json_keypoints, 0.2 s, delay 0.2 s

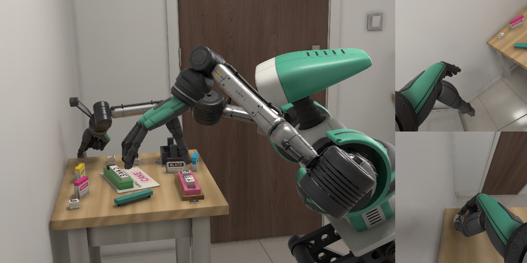R 827 -385 37, 55 -13 -83, -23 -97 0, 8, tips 15 30 124, 16 62 125, 7 44 69, -10 40 61, -21 40 55. L 547 282 200, 0 1 -100, -100 1 0, 96, tips 15 12 123, 21 -106 124, 4 -106 125, -13 -107 122, -28 -104 102. Camera 508 1273 501, -4 -97 -24, -100 5 -3
{"right": {"points": [761.4, -369.0, 135.8, 830.5, -371.5, 36.7, 824.2, -398.3, 36.8], "thumb": [15.2, 30.2, 123.9], "index": [15.6, 61.6, 125.1], "middle": [6.8, 43.8, 68.9], "ring": [-9.9, 40.2, 61.3], "little": [-20.9, 40.3, 55.0]}, "left": {"points": [547.4, 280.5, 319.6, 489.5, 282.2, 199.6, 605.4, 281.0, 199.6], "thumb": [15.1, 12.0, 123.1], "index": [21.1, -105.7, 124.2], "middle": [4.0, -106.2, 125.3], "ring": [-12.5, -106.9, 121.5], "little": [-28.1, -104.4, 102.2]}}

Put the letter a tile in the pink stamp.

{"right": {"points": [708.1, -355.6, 158.6, 773.9, -340.6, 58.9, 775.6, -360.5, 59.0], "thumb": [17.2, 48.1, 118.3], "index": [18.3, 44.6, 119.2], "middle": [6.8, 43.8, 65.9], "ring": [-9.9, 41.2, 57.7], "little": [-20.9, 40.3, 52.5]}, "left": {"points": [546.9, 280.5, 319.8, 489.0, 282.2, 199.7, 605.0, 281.0, 199.8]}}
